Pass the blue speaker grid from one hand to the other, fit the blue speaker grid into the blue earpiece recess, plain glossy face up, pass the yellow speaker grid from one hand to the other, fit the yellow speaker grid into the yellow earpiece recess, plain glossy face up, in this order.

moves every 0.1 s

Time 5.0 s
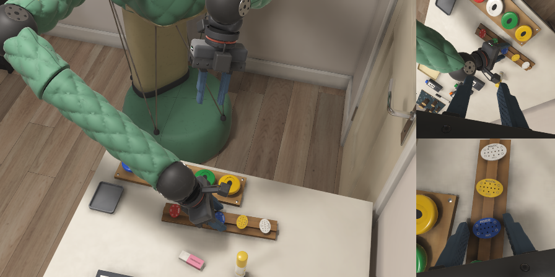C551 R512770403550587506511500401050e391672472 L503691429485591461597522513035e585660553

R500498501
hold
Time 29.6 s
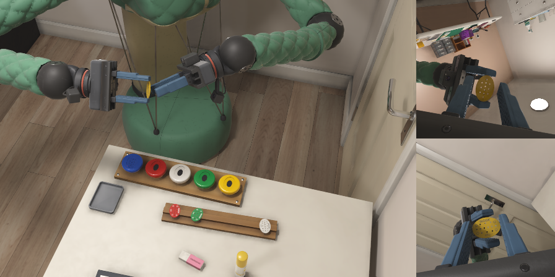C551 R470694441598496482492578438039e317725524 L471696442412509453535444425036e595742556

L494497499501499501500
L495497500
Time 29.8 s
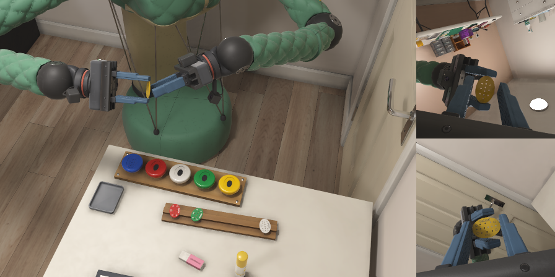C551 R470694441598496482492578438039e317725524 L470696442413509452535445425036e594741555

L498497501
L499498501
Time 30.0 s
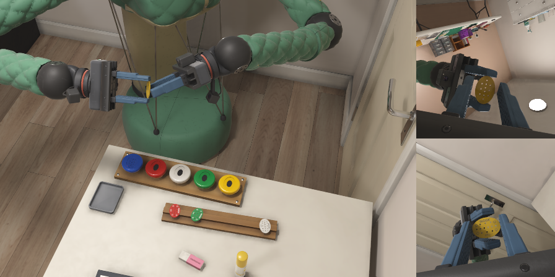C551 R470694441598496482492578438039e317725524 L469696442413509452536445425036e594741555

L500498501500500500489
hold
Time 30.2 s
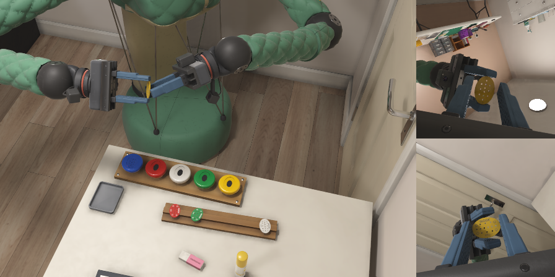C551 R470694441598496482492578438039e317725524 L469696441413509452536445425036e594741555

hold
L500498502499500500496
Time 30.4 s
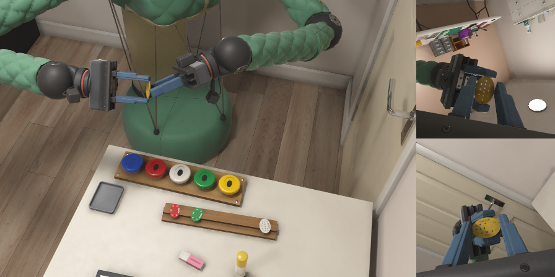C551 R470694441598496482492578438039e317725524 L469696441413509452536445425027e594741555

hold
hold
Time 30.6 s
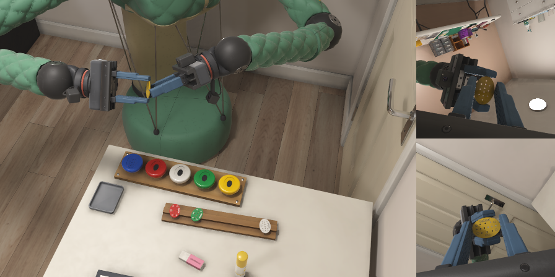C551 R470694441598495482492578437039e317725524 L469696441413509452536445425027e594741555

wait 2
R500498502501500500511
hold
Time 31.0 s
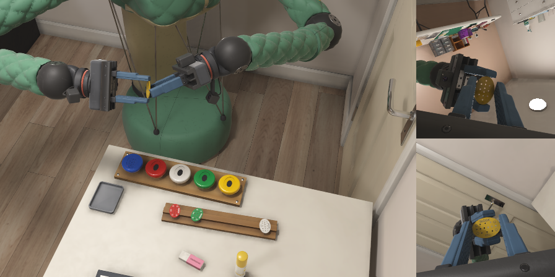C551 R470694441598495482492578438039e317725524 L469696441413509452536445425027e594741555

hold
hold
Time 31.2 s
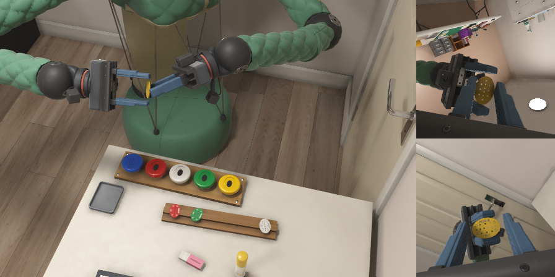C551 R470694441598496482492578438050e317725524 L469696441413509452536444425027e594741555

R498497502 L501498502
R495496501 L504499503
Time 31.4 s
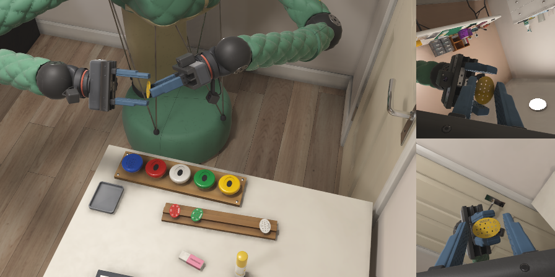C551 R469693441598496482492578438050e317725524 L469696441413509452536444425027e594741555

R490495500e501512502 L509502504499501498500
R484493499499500500500e502521504 L514505504498503495500
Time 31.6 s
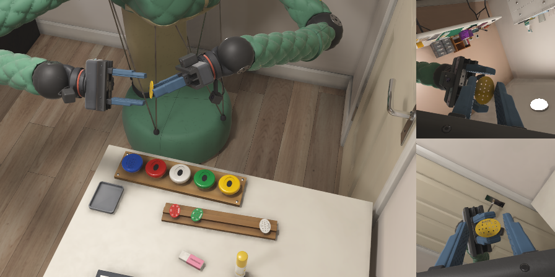C551 R467693441598496482492578438050e317727525 L472697442412510453534443425027e595742556

R479493498e503525505 L518508503496505492500
R477493498e502523506 L520510503493507488500
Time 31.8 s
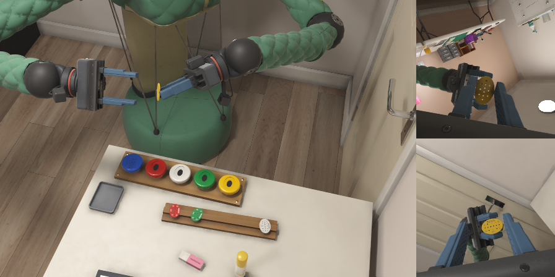C551 R463692440598495482492578438050e317733527 L475699442412513455529440426027e596742557

R479494498 L521512502492509485500
R483496500 L521514502492509484500
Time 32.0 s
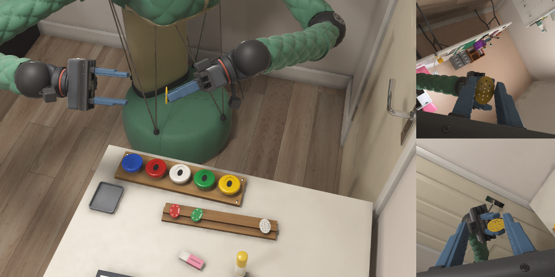C551 R457691439598495482492578438050e317737529 L480703442411522461514431429027e597742557

R487498502 L521515501492509484500
R493499504 L521515500492509484500
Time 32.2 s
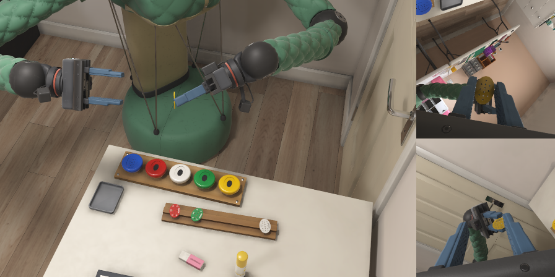C551 R455691439598495482492578438050e316739530 L485706442411530465501426433027e598740558

R497500504 L520516499492509484500e501487497
L520517499492508484500e502485497
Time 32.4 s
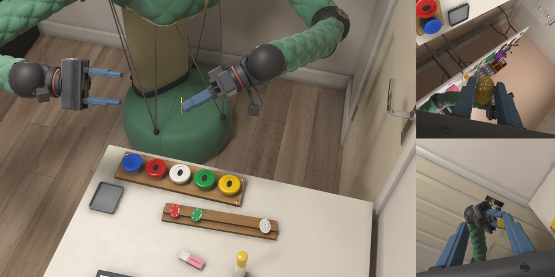C551 R454691440598495482492578438050e316740531 L489710441413539469488422438027e599737558

L519517499492508484500
L518517499492509484500
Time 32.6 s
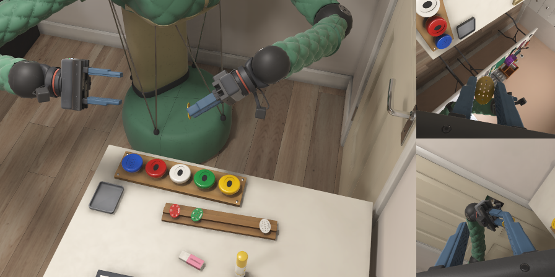C551 R454691440598495482492578438050e316740531 L493715441416547472475421444027e601734558

L517517499492509484500
L517518499492508484500
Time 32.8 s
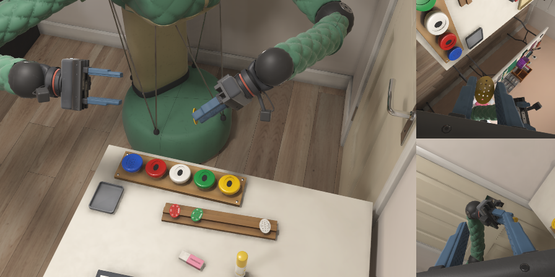C551 R454691440598495482492578438050e316740531 L496717440419552474465421449027e601732557

L518519499492508484500
L517518498492509484500
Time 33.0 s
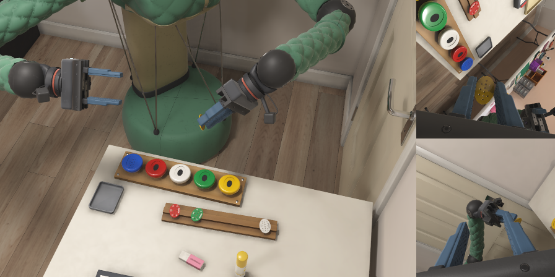C551 R454691440598495482492578438050e316740531 L501723440425562475450424459027e602730557

L516519498492509484500e498484495
L516520498492508484500e499485496
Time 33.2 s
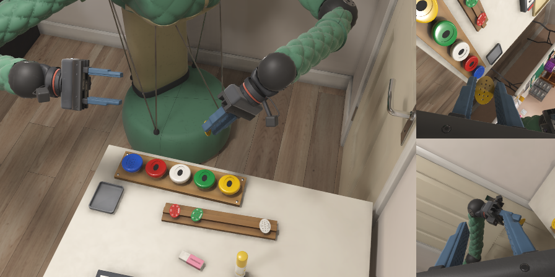C551 R454691440598495482492578438050e316740531 L504728439432569476439428467027e602726557

L516519498492508484500
L516520498492509484500
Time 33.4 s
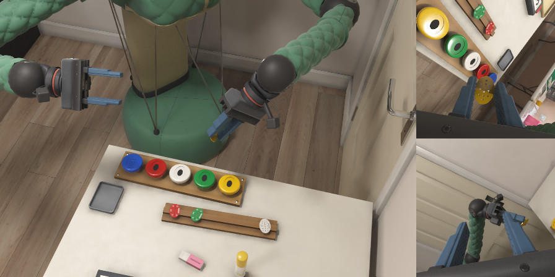C551 R454691440598495482492578438050e316740531 L507732438438575476429434476027e603724557

L515520498492509484500
L515520498492508484500
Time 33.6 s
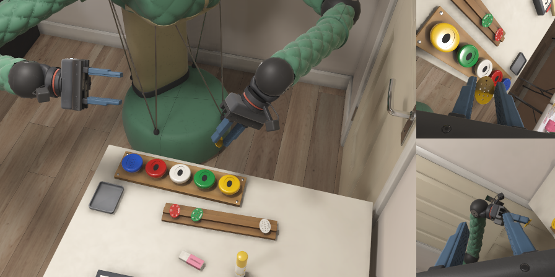C551 R454691440598495482492578438050e316740531 L510737437446580475420442485027e604722557

L514520498492508484500
L513521499492508484500
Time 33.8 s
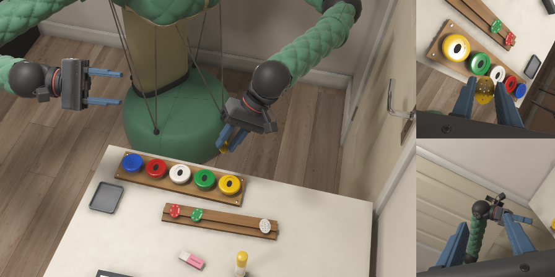C551 R454691440598495482492578438050e316740531 L513741437452584474415448491027e604720557

L512521499491509484500
L511522498491509484500e497494497
